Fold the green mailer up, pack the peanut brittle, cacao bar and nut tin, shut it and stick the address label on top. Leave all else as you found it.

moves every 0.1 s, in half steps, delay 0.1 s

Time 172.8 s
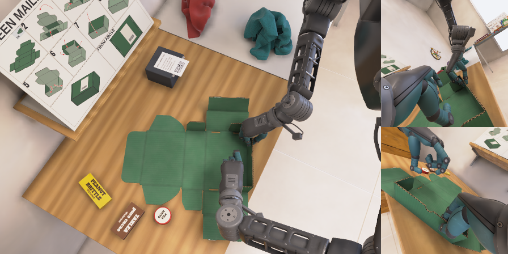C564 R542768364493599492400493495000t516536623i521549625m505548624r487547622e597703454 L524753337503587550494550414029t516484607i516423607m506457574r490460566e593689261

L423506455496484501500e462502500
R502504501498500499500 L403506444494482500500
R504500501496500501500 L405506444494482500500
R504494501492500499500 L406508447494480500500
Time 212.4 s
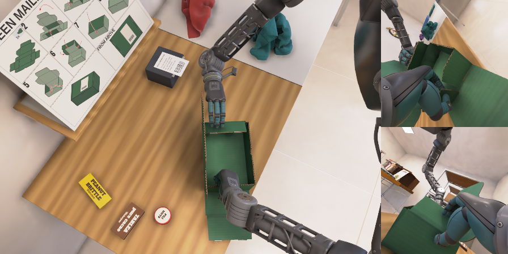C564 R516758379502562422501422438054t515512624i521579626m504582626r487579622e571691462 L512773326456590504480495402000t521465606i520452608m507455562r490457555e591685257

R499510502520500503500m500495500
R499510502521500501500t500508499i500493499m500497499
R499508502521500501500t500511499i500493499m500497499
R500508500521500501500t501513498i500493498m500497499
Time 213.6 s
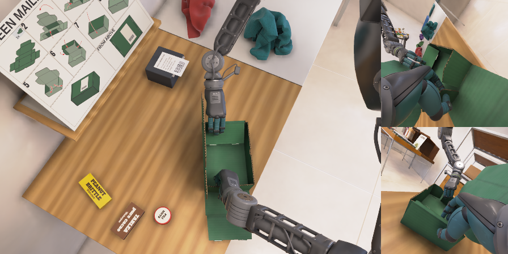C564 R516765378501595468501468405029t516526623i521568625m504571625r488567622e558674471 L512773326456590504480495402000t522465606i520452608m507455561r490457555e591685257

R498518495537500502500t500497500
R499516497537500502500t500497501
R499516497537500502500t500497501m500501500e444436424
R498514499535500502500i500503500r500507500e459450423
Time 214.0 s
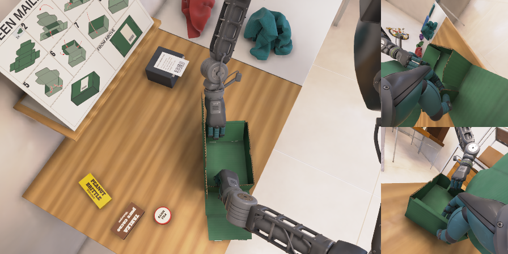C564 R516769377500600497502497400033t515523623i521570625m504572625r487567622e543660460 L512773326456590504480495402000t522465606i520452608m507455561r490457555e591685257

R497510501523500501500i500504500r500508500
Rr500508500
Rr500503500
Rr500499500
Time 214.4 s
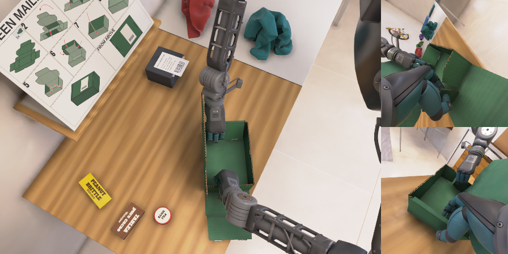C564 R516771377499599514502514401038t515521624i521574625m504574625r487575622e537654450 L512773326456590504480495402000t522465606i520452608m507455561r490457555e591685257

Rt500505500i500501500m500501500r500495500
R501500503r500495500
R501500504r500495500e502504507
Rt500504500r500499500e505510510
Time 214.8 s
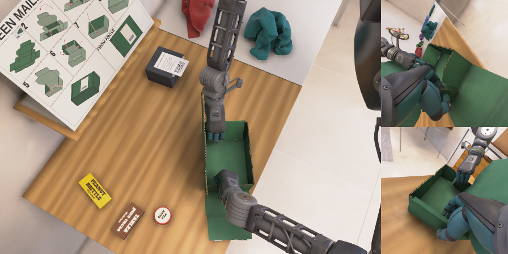C564 R516771378499599514502514401036t515525624i521576625m504575625r487572622e537653450 L512773326456590504480495402000t522465606i520452608m507455561r490457555e591685257

R500502506t500503500
R500500506t500503500e505508510
R500500506t499503500m500501500e506510513
R500500506t499503500e505508510
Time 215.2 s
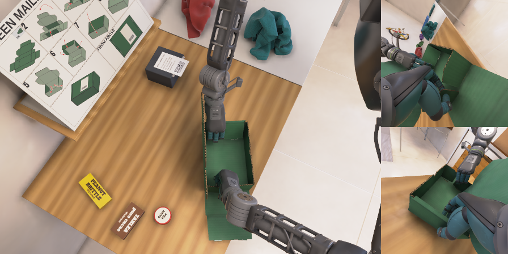C564 R516771378499599514502514401033t516528624i521576625m504575625r487572622e538655452 L512773326456590504480495402000t522465606i520452608m507455561r490457555e591685257

R500502506t500503500e507510511
R500500506t500503500i499500500e507508511
R499500508t500503500e505508510
R500500506e505508510
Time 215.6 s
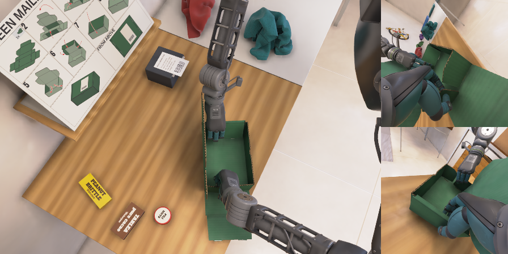C564 R516771379499599514502514401030t515532624i521577625m504577625r487573622e540657454 L512773326456590504480495402000t522465606i520452608m507455561r490457555e591685257

R500502506t500503500r500498499e507510511
R500500506t500503500i501500500e508510509
R500500506t500503500r500499500e508508509
R500500506t500503500m501500500
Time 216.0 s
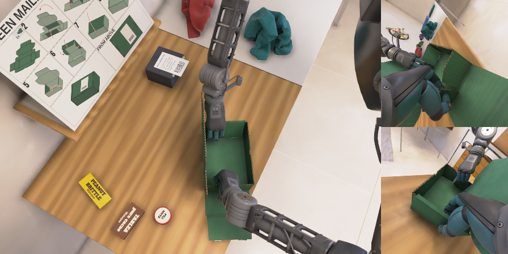C564 R516771380499599514503514401027t515535624i521577625m504577625r487574622e541659456 L512773326456590504480495402000t522465606i520452608m507455561r490457555e591685257

Rt500503500r500499500
Rt500503500
Rt500503500
Rt500503500
Rt499500500
Rt501510495i499493499m500497499r501497499
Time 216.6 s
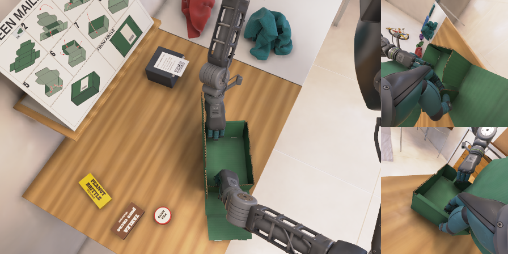C564 R516771380499599514502514401024t515539625i521578625m504577625r487575622e542660457 L512773326456590504480495402000t522465606i520452608m507455561r490457555e591685257

Rt503522490i499486498m500493499r501495499
R501500503498500499500t504530484i499481496m500490498r501494499
R503498499486500497500t504526486r500494499
R502496494473500497500t503523488i500485496m500493498r500494499
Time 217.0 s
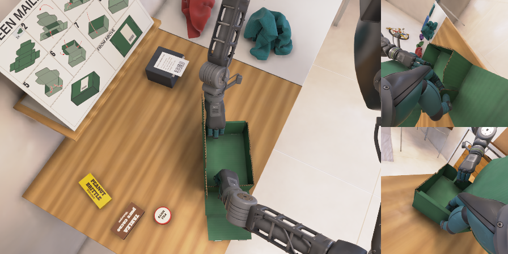C564 R516771381500599513502513401010t516547621i521571625m504572624r488571621e542660458 L512773326456590505480495402000t522465606i520452608m507455561r490457555e591685257

R503496499469500498500t503521489r500494499
R503496499466500499500
R500496500466500499500r500495499
R500498500466500499500r500497499
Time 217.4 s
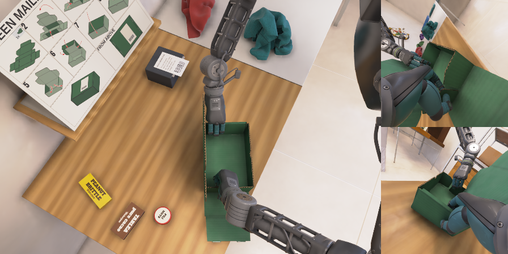C564 R516771381501600490502490400008t516548621i521570625m504571624r488570622e552670467 L512773326456590505480495402000t522465606i520452608m507455562r490457555e591685257

R500498500466500499500
R501498498466500499500t502520490
R501498498466500499500t502519490r500495499
R501498498466502499500
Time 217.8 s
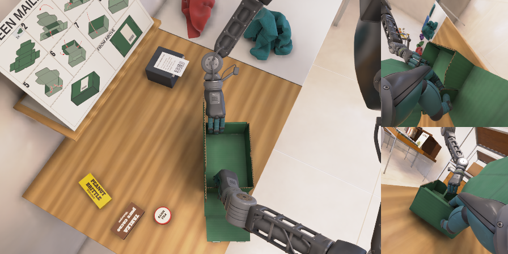C564 R516770381501595468503468405007t516549621i521571625m504571624r487571622e563681469 L512773326456590505480495402000t522465606i520452608m507455562r490457555e591685257

R501498498477502499500t502518491i499485496m500494498r500494498
hold
Rr501496498
hold
R499496496497500503500i500486496r501494498
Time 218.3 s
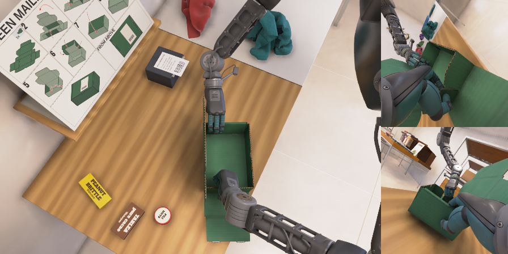C564 R516771381501591458502458409008t516548621i521570625m504571624r487571622e568686468 L512773326456590505480495402000t522465606i520452608m507455562r490457555e591685257

R499496496497500514500
R499498496500502525500
R499500496502502532500t501518491r500493498
R500500494501502534500
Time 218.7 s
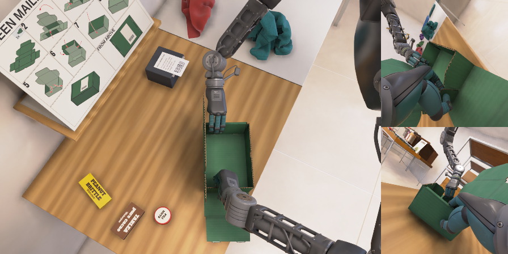C564 R515771381493591459505459409008t517547621i521570625m504570624r488570621e570686470 L512773326456590505480495402000t522465606i520452608m507455562r490457555e591685257

R500500494500502536500
R500500494500502536500t499519491r501495499
R499502496503502535500
R499502496503502535500
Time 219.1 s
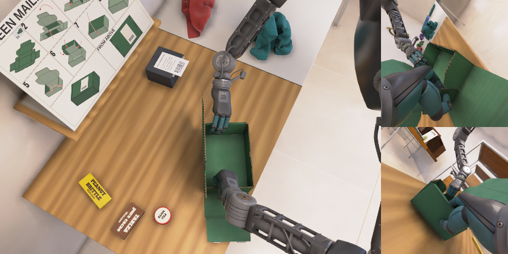C564 R515771381470588462513464407008t518547622i521570624m504570624r487570621e576687473 L512773326456590504480495402000t522465606i520452608m506455562r490457555e591685257

R499502496502502537500m500496498r500497499
R502502494502502537500
R502502494503502535500t498522489i499486496m500495498r500494498
R502504494502502532500
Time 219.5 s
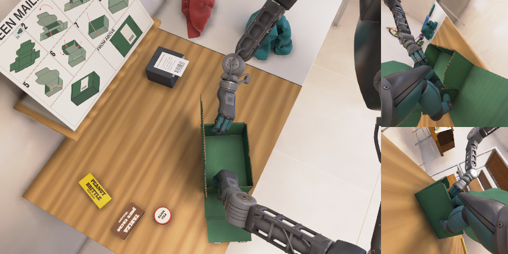C564 R514772381451580466519471406008t517546622i521569624m504569624r488569621e583691474 L512773326456590504480495402000t522466606i520452608m506455562r490457555e591685257

R499506496500500523500
R501510498
R499514497
R501518498
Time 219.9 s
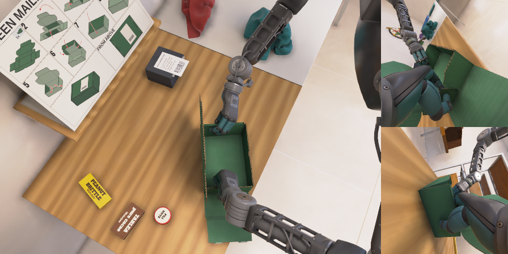C564 R513772381438572468521477405008t518545623i520568624m504568623r487567621e589694472 L512773326456590504480495402000t522466606i519452608m506455562r490457555e591685257

Rt502527485r500497500
hold
hold
Rm500496499r501499500 L504506499t501492496i502508495
L504504499t499500500i500501500
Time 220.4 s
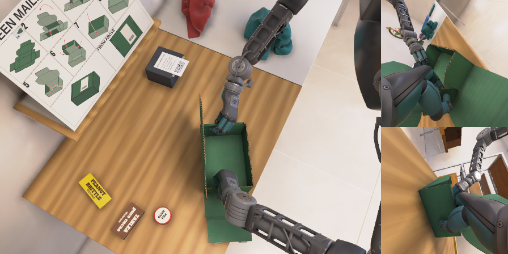C564 R513772381438572469521476405008t518546622i520568624m504568623r487568622e589694472 L512773326456590504480495402000t522466606i519452608m506455562r490457555e591685257

L503502499t500502500i500498501
L503502499t500505500i499496501
Lt499510500i498484500m500500502r500501503
Lt496521504i496471500m500500505r500502506
Lt494518505i497477499m500501511r501503507
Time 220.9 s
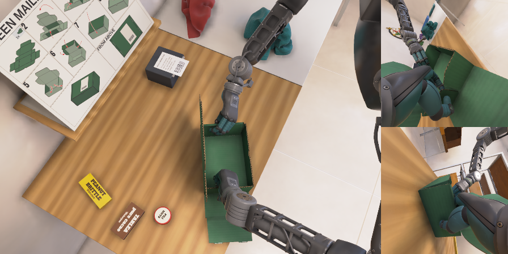C564 R513772381438572469521476405008t517546622i520569624m504569624r488568622e589694472 L512773326456590504480495402009t522473606i518442609m506455563r490458557e591685257

L500496500t495510501i498485499m500502509r500502506
R501516498501498504500 L506480500t497500497i500496498m500501507r500501505
L511462498t498497497
L516454497t500498498
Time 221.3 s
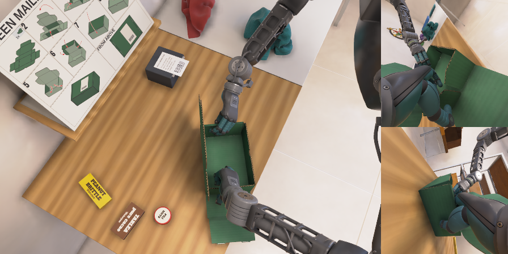C564 R513772381438572468521476405008t517546622i520569624m504569624r488569622e589695472 L513770326456590505480495402031t516486608i516423608m506457573r490460565e591684256

R500516500 L522456499503496499500
L535466497510488495500
L549476493518482491500
L558482490522478491500
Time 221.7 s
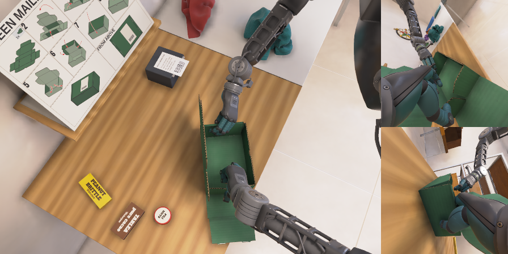C564 R513772381438572468521476405008t517546622i520569624m504569624r488569622e589695472 L519762326458591506486500401030t516484607i516422607m506456574r490460566e595678251

L556486492520478490500
L535492495513486494500
L511498498
hold
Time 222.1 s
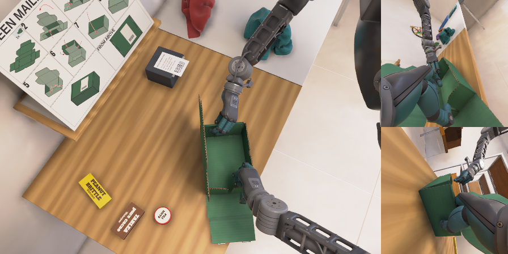C564 R513772381438572468521476405008t517546622i520569624m504569624r488569622e589695472 L528759325462592512498513401030t516484607i516422607m506456574r490460566e603671247

hold
L503512499500498500500
L504524499
L506530500500498500500
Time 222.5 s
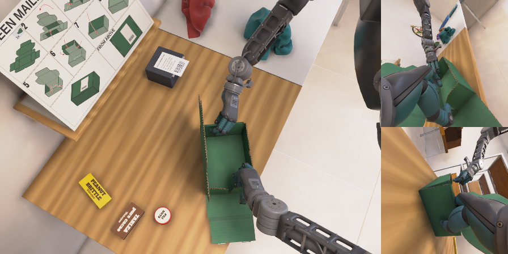C564 R513772381438572468521476405008t517546622i520569624m504569624r488569622e589695472 L528761325462592512499513401030t516484607i516422607m506456574r490460566e604672248

L507530498
L507530498500498500500
L504526499
L503516499
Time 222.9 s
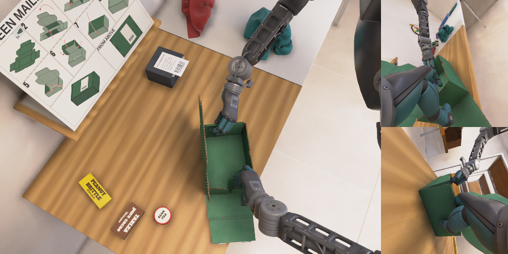C564 R513772381438572468521476405008t517546622i520569624m504569624r488569622e589695472 L530767325462592512500513401030t516484607i516422607m506456574r490460566e605675251

L503506499
Lm500500502
hold
Lt500495499i500505500
hold
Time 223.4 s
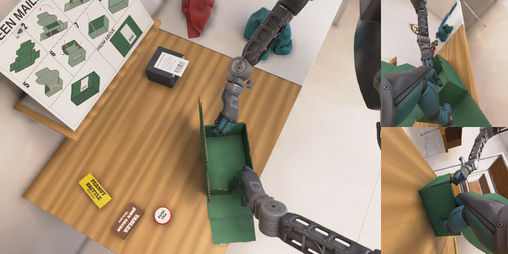C564 R513772380438572469521477405008t517546622i520569624m504569624r488569622e589695472 L530768325462592512501513401030t516484607i516423607m507457573r490460566e605676251

Lm500500501
Lt501496500i501505500
Li501505500
hold
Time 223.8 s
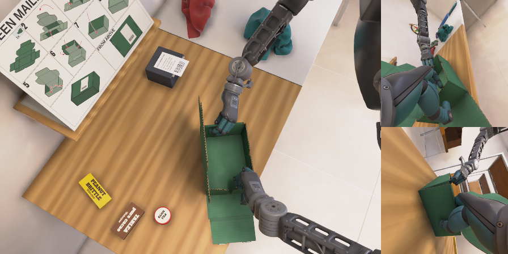C564 R513772380438572469521477405008t517546622i520569624m504569624r488569622e589695472 L530768325462592512501513401022t516479606i517428607m507457573r490460566e605676251

Li500504500
Lt500497500i500504500
Lt500497500i500504500
Lt500496500i500504500
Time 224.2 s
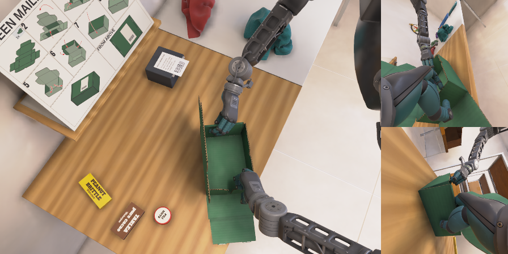C564 R513772380438572469521477405008t517546622i520569624m504569624r488569622e589695472 L530768325462592512501513401015t517476606i517434607m507457573r490460566e605676251

Lt500496500i500504500
Lt500496500i500504500
Lt500496500i500505500
Lt500497500i500505500
